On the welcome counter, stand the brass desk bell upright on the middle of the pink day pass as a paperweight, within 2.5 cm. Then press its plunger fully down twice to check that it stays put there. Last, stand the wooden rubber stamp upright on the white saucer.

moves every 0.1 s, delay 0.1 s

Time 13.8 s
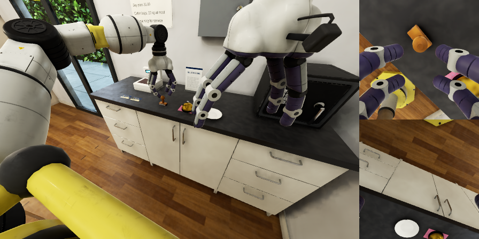C538 R542548318500600500400500497201t529383735i529616735m471616735r471384735e639484254 L471593448500600500590500543052t529539735i529462734m471462734r471538734e386513367

L500530500
L500524500t500494500i500506500m500505500r500495500
L500513499t500488500i500512500m500511500r500489500
L500506500t500488500i500512500m500511500r500488500
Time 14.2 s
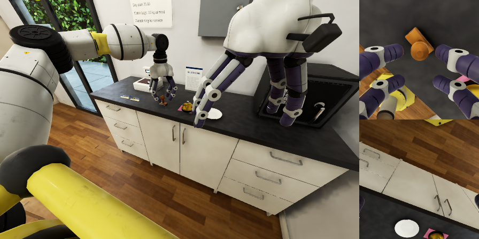C538 R542548318500600500400500497201t529383735i529616735m471616735r471384735e639484254 L471603448500600500590501543049t529537735i529463735m471463734r471538734e385518368

Lt500488500i500512500m500511500r500488500
Lt500498499i500503499m500502499r500498499
Lt500494497i500510496m500509497r500492497
Lt500488494i500520491m500516493r500485493
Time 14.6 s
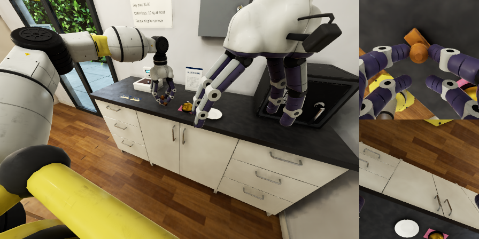C538 R542548318500600500400500497201t529383735i529616735m471616735r471384735e639484254 L472605448500600500590500543028t529526735i529473735m471475734r471524734e385518369

L500499500t500484493i500523490m500519492r500481492
L501491500t500484494i500522492m500513495e502494498
L502481499t500483494i500523492m500507498r500492498e504489497
L506471497r500493498e507487496
